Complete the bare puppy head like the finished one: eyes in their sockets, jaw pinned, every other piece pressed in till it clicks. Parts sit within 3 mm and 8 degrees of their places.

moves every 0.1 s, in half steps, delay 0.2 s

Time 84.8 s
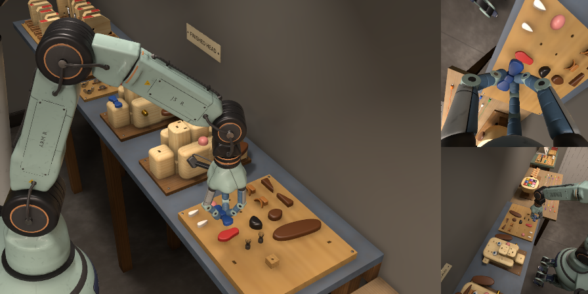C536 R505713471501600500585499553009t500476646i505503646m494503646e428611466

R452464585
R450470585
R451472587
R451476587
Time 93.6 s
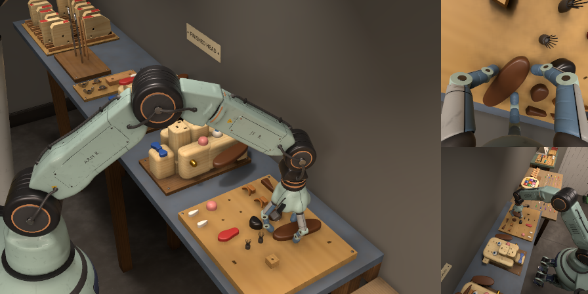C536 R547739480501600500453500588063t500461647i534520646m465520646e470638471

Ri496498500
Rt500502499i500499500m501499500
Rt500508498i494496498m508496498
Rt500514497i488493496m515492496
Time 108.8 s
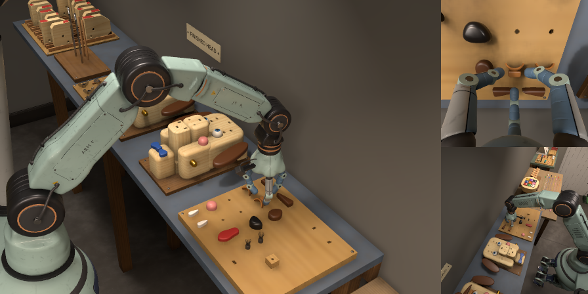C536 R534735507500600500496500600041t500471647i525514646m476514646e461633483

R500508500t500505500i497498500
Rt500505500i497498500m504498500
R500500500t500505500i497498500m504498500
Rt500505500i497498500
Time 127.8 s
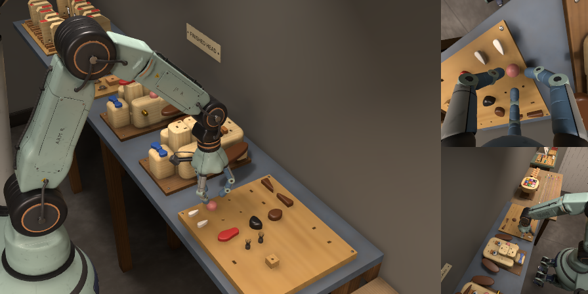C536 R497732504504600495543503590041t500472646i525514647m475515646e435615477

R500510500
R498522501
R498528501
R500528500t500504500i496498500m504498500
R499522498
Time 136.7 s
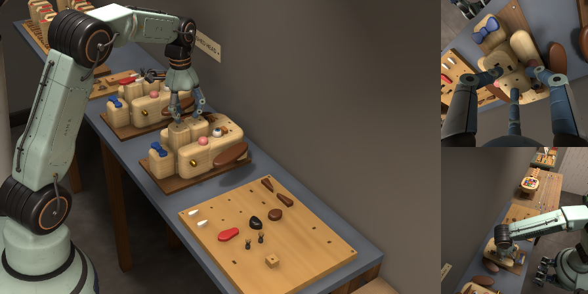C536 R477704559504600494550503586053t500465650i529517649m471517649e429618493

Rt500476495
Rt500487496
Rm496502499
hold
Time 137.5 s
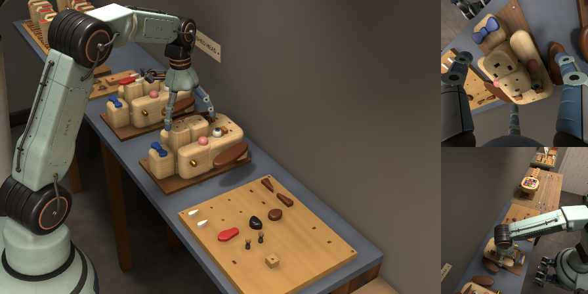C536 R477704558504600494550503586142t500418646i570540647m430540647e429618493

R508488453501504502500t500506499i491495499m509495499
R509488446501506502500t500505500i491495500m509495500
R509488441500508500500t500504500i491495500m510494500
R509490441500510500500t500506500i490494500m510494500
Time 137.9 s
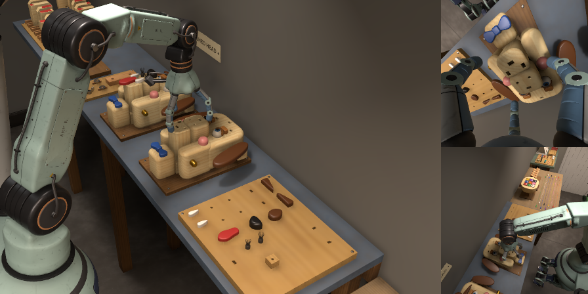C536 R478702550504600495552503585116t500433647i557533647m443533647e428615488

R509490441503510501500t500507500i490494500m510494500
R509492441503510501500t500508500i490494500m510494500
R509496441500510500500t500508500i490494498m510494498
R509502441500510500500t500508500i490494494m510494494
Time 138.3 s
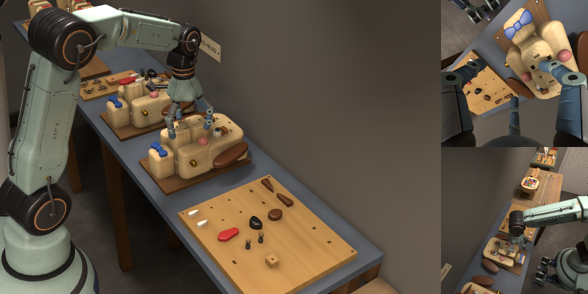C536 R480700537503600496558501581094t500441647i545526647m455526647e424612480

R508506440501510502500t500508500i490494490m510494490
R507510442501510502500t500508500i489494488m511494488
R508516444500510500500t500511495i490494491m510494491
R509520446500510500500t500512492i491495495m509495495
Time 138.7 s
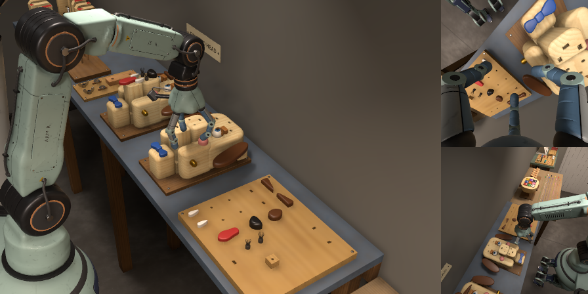C536 R482701524502600497564501577067t500450647i533519640m467519640e420609473

R507524447501510502500t500512489i497498498m503498498
R506528449502510499500t500513489i496498499m504498499
R507534451500510500500t500510493m502499500
R506540454501510502500t500508497i498499500
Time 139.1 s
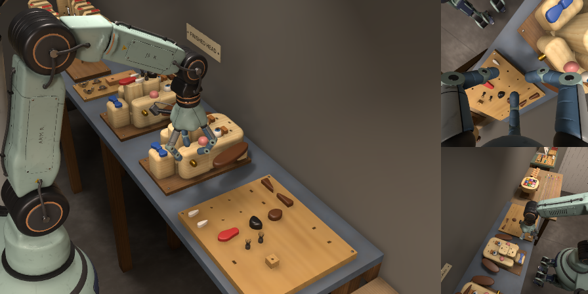C536 R483706512501600498570501572044t500465638i524514633m476514633e418608469

R506542458501510502500t500499502i498499499m502499499
R505544463500510500500i494497497m506497497
R505548467502510499500t500498499i500500501m501500500
R504552470502510499500t500505497i500500501
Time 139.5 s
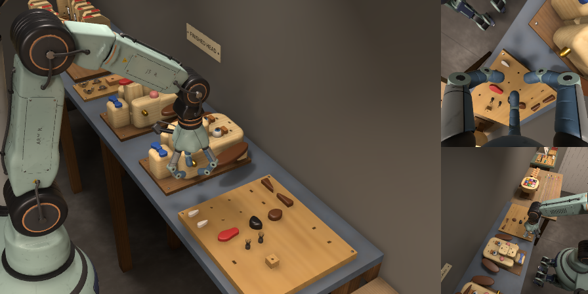C536 R484715502500600499575500566036t500472634i521513632m478512632e418608468

R504554474500508500500t500505498i503501502m497501502
R503556481500508500500
R501556488
R499548494500502500500
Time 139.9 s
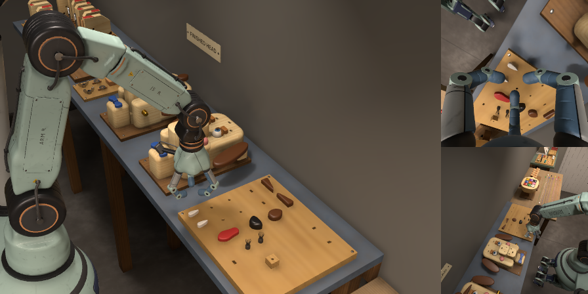C536 R485726496500600500580500561033t500475632i521512633m479512633e423609470

R499534498
R500518500
hold
hold
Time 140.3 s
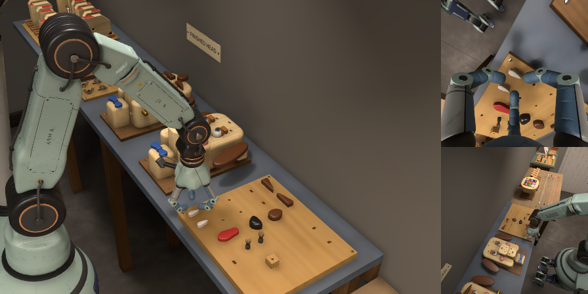C536 R485736495500600500581500559034t500475633i522512633m478512633e429612472

R500502500
R502512499502500499500
R503522501
R503526501
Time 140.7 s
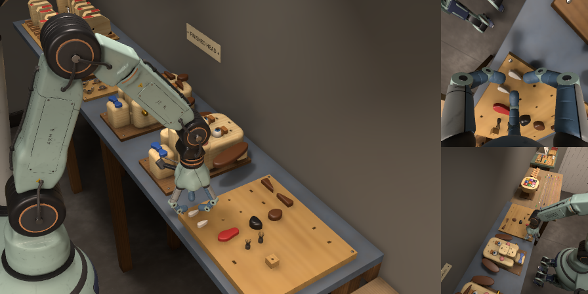C536 R485736495500600500581500559034t500475633i522512633m478512633e430612472

R500526500t500505500i495498500m505498500
R500520500
R500512500i495497500m505497500
Rt500503500i495497500m505497500
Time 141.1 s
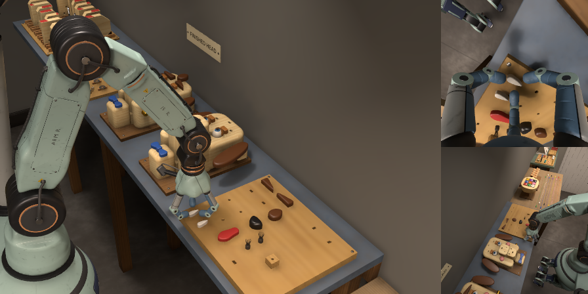C536 R486742495500600501581499559030t500477633i520511633m480512633e433613474

Rt500498500i495497500m505497500
Ri495497500m505497500
Ri495497500m505497500
R500502500i495497499m505497499
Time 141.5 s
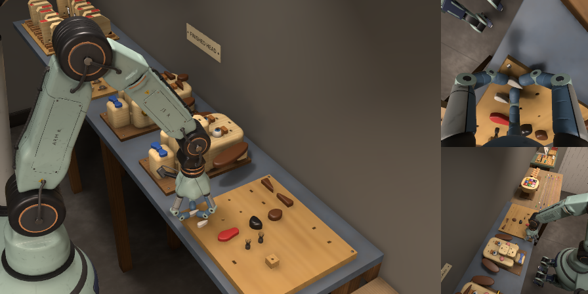C536 R486743495500600501581499559020t500479632i514508633m486508633e435614474

R500502500i495497499m505497499
R500502500t500502500i498499499m502499499
R500504500t500505498i495498496m505498496
Rt500507497i492496494m507496494
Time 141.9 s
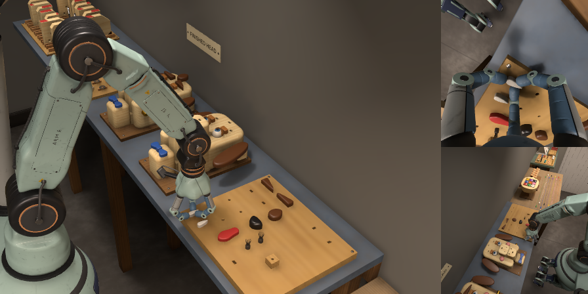C536 R486743495500600501581499559015t500478632i511505633m489506633e435614474

R500504500t500507497i492496494m508496494
R500504500
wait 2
R500496500
R500484500
R500466500
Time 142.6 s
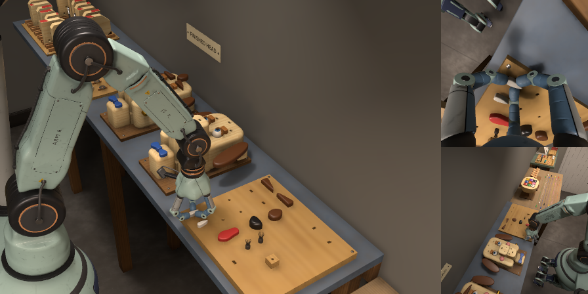C536 R486743495501600501581499559014t500480632i511506632m489506632e435614474

R497450503
R496432517
R496418530
R493414544
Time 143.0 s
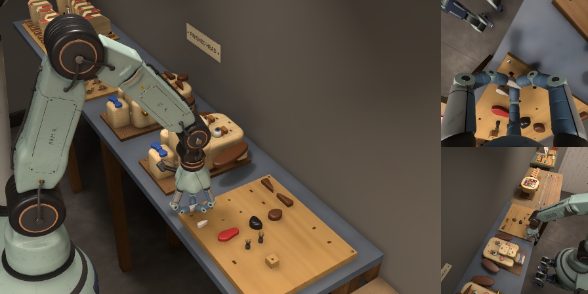C536 R486736496501600501581499559014t500480632i511506633m489506633e430612472

R492416556
R490422566
R488428573i491496494m509496494
R487434580
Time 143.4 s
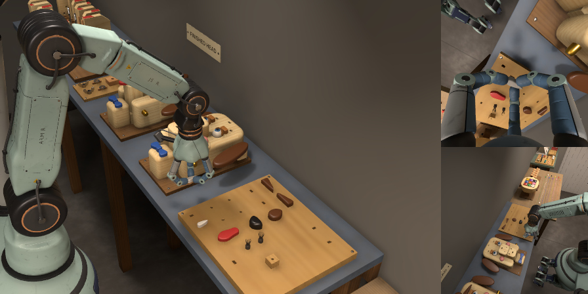C536 R484718505501600501581499559014t500480632i511506633m489506633e420609470

R486440583
R486446587
R486452592
R485460596
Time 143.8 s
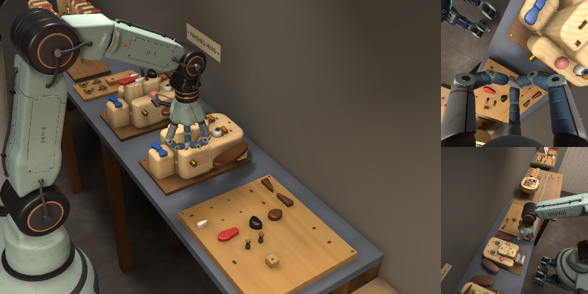C536 R482703522501600501581499559014t500480632i511506633m489506633e419609471

R484468597
R483484591
R486500578
R491516559
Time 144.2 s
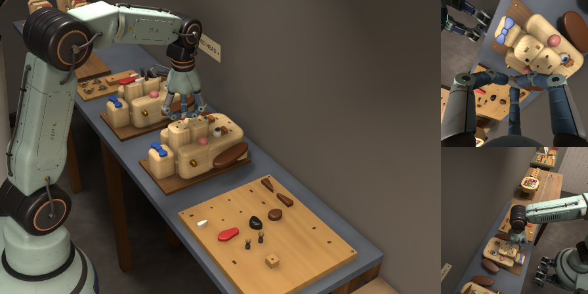C536 R478693543500600500581499559014t500480632i511506633m489506633e423611479

R494528536
R496528517
R500524504i490497493m510497493
R501514497
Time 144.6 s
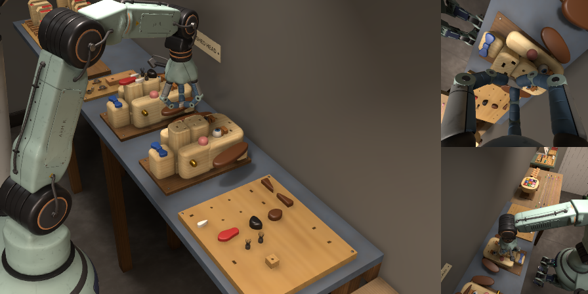C536 R476696556500600501581500559014t500480632i511506633m489506633e427615487

hold
R500500500
hold
R500502500
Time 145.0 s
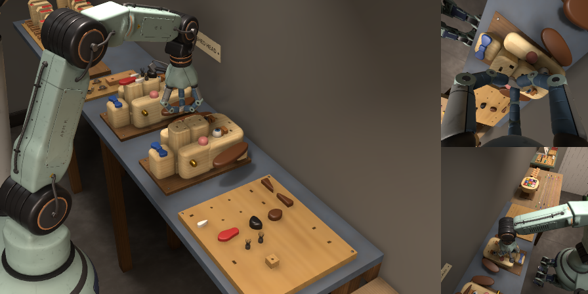C536 R476699556500600501581499559014t500481632i511507633m489507633e428615488

R496514500502502495500
R492526501505504491500
R492532501504504494500
R496534500503502497500
R500524500
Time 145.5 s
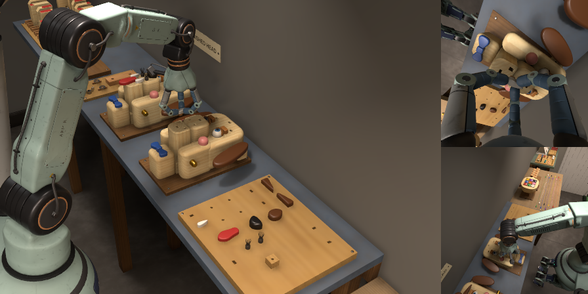C536 R476702557503600503581496558014t500481632i511507633m489507633e427614487

R500512500
R500506500
hold
R503502501
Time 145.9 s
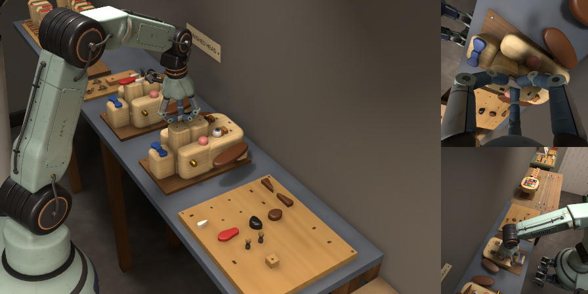C536 R475707557505600504582494557014t500481632i511507633m489507633e427615488

R503502501
R499502503
R496502502
R497504499
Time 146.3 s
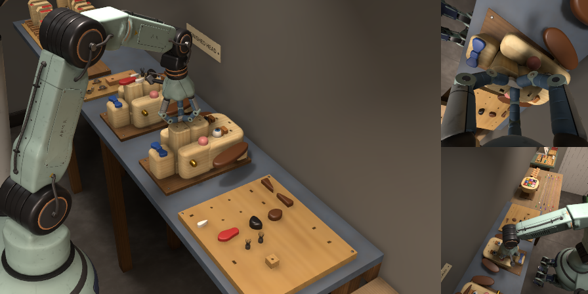C536 R475708557505600504582494557014t500481632i511507633m489507633e427615488

Rt500503498i490497493
R501502497
R502504499
R503506501
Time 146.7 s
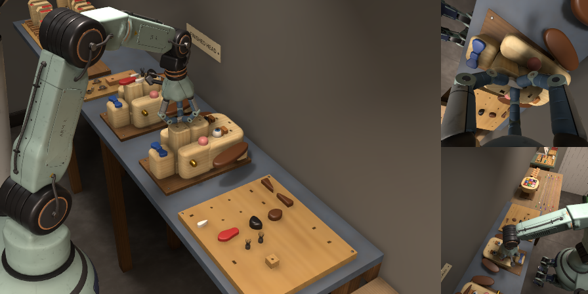C536 R475709557505600504582494557014t500481632i511507633m489507633e427615488

R501506502
hold
hold
R500502500t500502500i495499497m505498497
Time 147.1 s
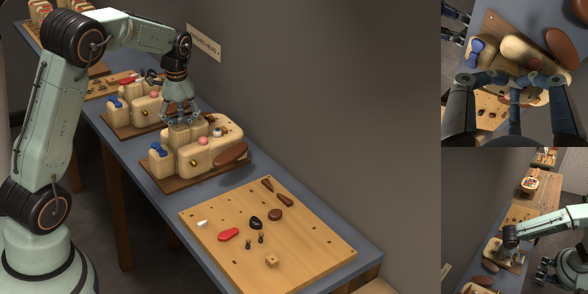C536 R475709557505600504582494557014t500481631i511507633m489507633e427615488

R500500500t500500501i499500500m501500500
Rt500498500i502501500m498501500
Rt500496500i504502500m496502500
Rt500492501i510506500m490506500
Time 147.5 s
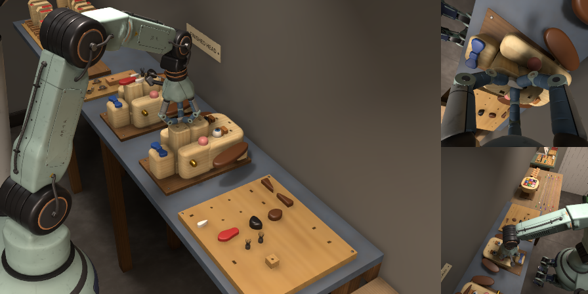C536 R475709557505600504582494557015t500480632i511507633m489507633e427615488

R500498500t500493501i510505500m490505500
R500488500t500499501i507503500m493503500
R501478497
R502466490t500503500
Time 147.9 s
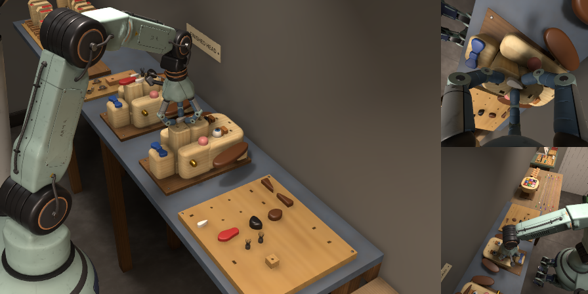C536 R475709557505600504582494557033t500473633i519512633m480512633e427615488

R506456480500502500500t500500499i501501500m499501500
R512458453t500499500
R519466428501504502500t500499500
R522478412500506504500
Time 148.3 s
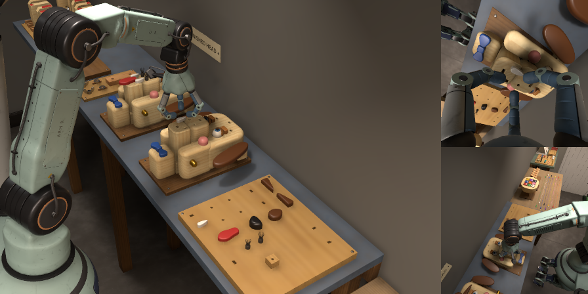C536 R476701553505600504582493557034t500475632i521512633m479512633e425613485

R524492400500506504500
R526506399500504504500
R526516401499504503500
R526526401499506503500
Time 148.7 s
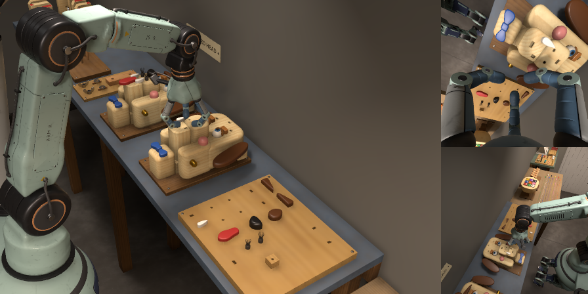C536 R481697533503600505584495553035t500475632i522513633m478513633e421609474

R523534404499506503500
R522542407499506503500
R524548411499506503500
R522556416499506503500
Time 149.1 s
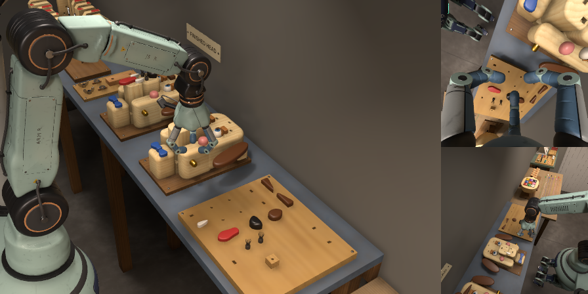C536 R486704511500600506587497550035t500475632i522513633m478513633e417608468

R519564419499506503500
R517572429499504503500
R514578443501504502500
R512578462501504502500
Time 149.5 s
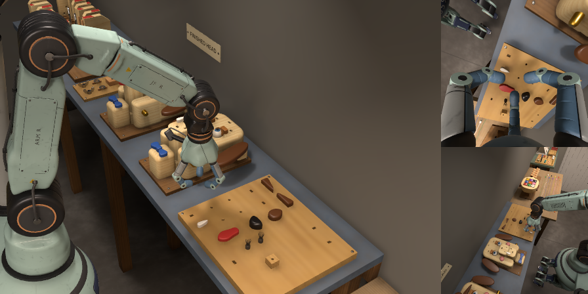C536 R490717493498600506589499546035t500475632i522513633m478513633e420609468

R506568480
R500550491
R499530498
R500514500
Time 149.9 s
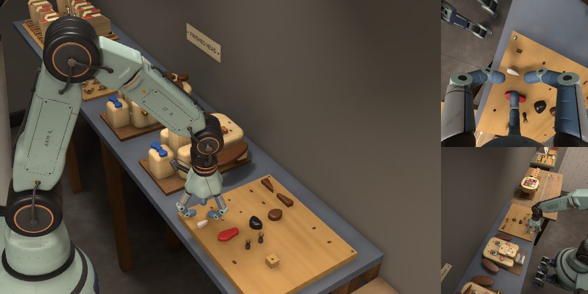C536 R492733486497600507590500544035t500475632i522513633m478513633e431612469

hold
hold
hold
R498510501
R500522500
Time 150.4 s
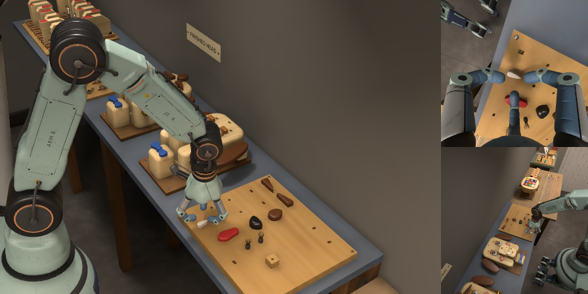C536 R492736486497600507590500544035t500475632i522513633m478513633e434613470

R501526502498500501500
R500526500t500505500i496497500m505497500
R500520500
R500512500t500505500i496497500
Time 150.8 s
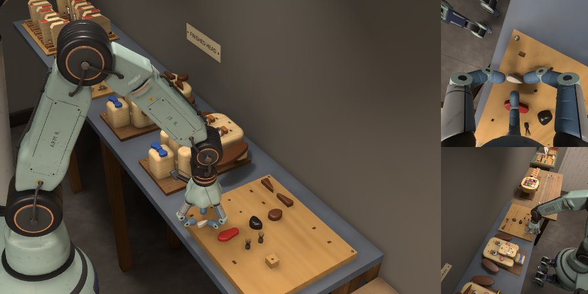C536 R492740486497600506590500544035t500475632i522513633m478513633e436614470

R500506500t500504500i495498500m505497500
Ri495498500m505497500
Rt500498500i495498500m505497500
Rt500497500i495497500m505497500
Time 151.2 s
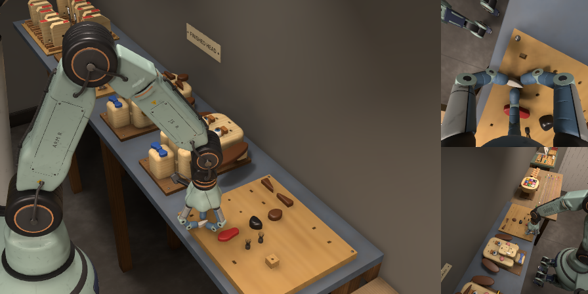C536 R492743486497600506590500544023t500480633i517510633m484509633e439615471

Ri495497500m505497500
Ri495497500m505497500
R500502500i495497499m505497499
R500504500t500503499i497499497m503499497
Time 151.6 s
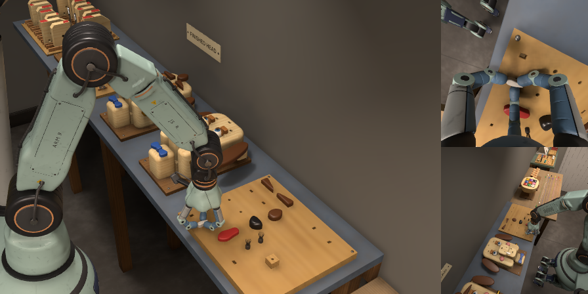C536 R492743486497600506590500544016t500478633i511507633m489506633e439615471

R500506500t500506498i495497495m506497495
Rt500508496i492496493m508496493
Rt500507497
hold
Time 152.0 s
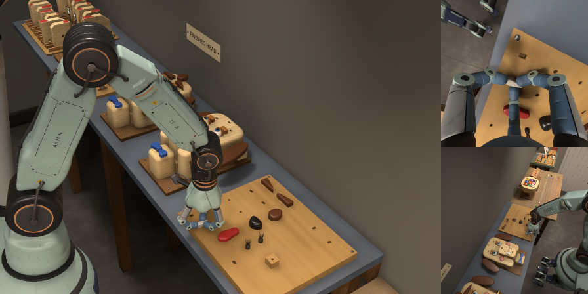C536 R492743486497600506590500544014t500479632i511506632m490505632e439615471

hold
R500496500
R500484500
R499464503
R499446507
R495428519
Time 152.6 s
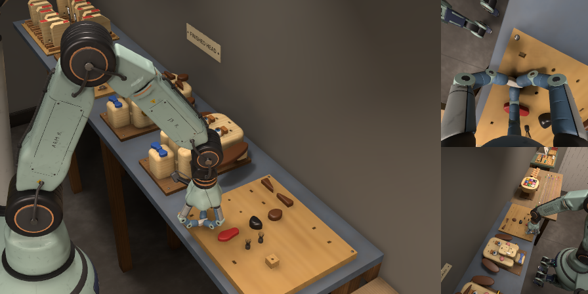C536 R492740486497600506590500544014t500480632i511506632m490506633e438615471

R493414534
R490410548
R489414559
R489420568
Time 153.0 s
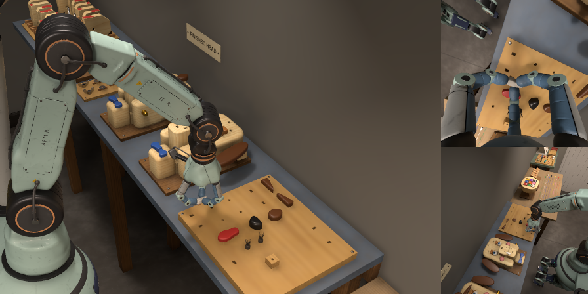C536 R491723491497600506590500544014t500480632i511506632m490506633e427611469

R488424573
R486432578i491496494m509496494
R485436585
R484442588
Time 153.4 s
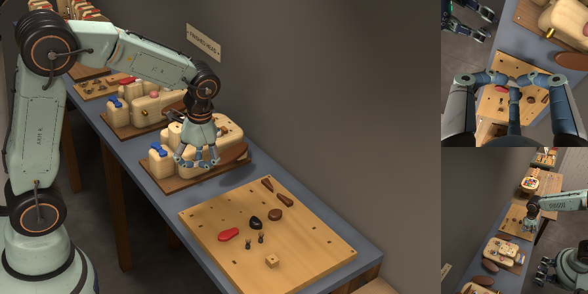C536 R488706507497600505590500544014t500480632i511506632m490506633e420609469

R484448592
R482460598
R483472599
R483490595
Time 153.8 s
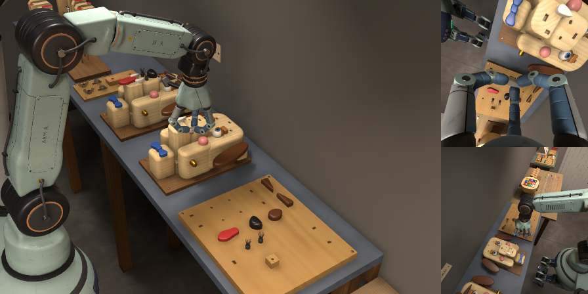C536 R485693527497600505590500544014t500480632i511507633m490506633e420609471

R485508585
R490528561
R493538538
R496536517
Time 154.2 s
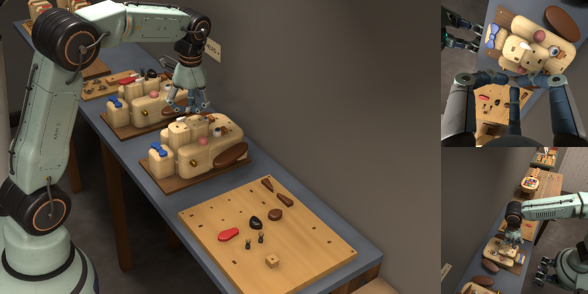C536 R482692546496600505590501544014t500480632i511507633m490506633e426612480

R497528503
R500514500i491497494m509497494
hold
R502500499
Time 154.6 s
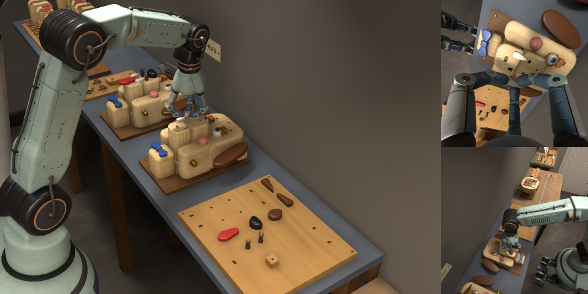C536 R481699550496600506590501544014t500480632i511507633m490506633e428614484

hold
R499502498
R495514498502500495500
R492526497502500490500
